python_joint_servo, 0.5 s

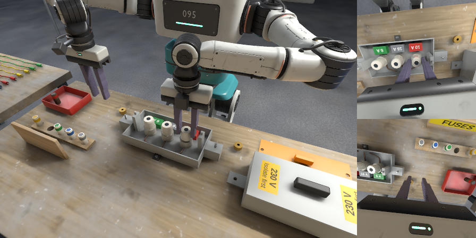R joints 108 46 -99 108 -77 90 -122, 433 -201 128, 0 0 -100, 5 -100 0, 36. L joints 89 34 -85 108 -90 95 80, 421 117 73, 0 0 -100, -10 100 0, 35. Torso joints 336. Base. Camera 807 294 521, -65 -34 -68, -45 89 -2
right.servo_j([1.893, 0.810, -1.730, 1.878, -1.338, 1.577, -2.137])
right.gripper.move(0.036)
left.servo_j([1.550, 0.594, -1.480, 1.885, -1.565, 1.652, 1.388])
left.gripper.move(0.035)
torso.move(0.336)
base.move(0.000, 0.000, 0.000)

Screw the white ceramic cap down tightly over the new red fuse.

right.servo_j([1.892, 0.810, -1.731, 1.879, -1.340, 1.575, -2.136])
left.servo_j([1.546, 0.596, -1.479, 1.886, -1.567, 1.649, 0.286])
left.gripper.move(0.025)
torso.move(0.337)
